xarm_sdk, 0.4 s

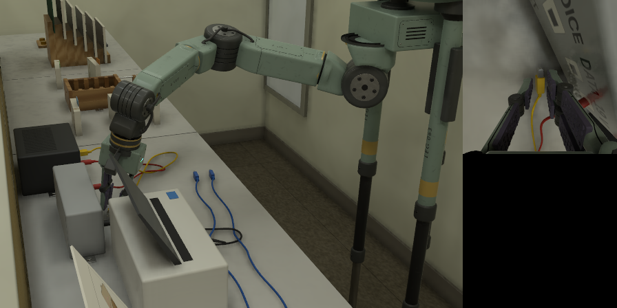R 861 39 33, 19 -17 -97, 84 -48 25, 21. Base. Camera 1047 1262 666, -32 -86 -39, -94 35 1
arm.set_servo_cartesian([861.4, 38.8, 32.8, 165.8, 2.8, 59.7])
arm.set_gripper_position(148)
base.move(0.0, 0.0, 0.0)

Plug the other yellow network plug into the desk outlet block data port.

arm.set_servo_cartesian([862.5, 37.1, 25.2, 165.8, 2.8, 59.7])
base.move(0.2, 0.0, 0.0)
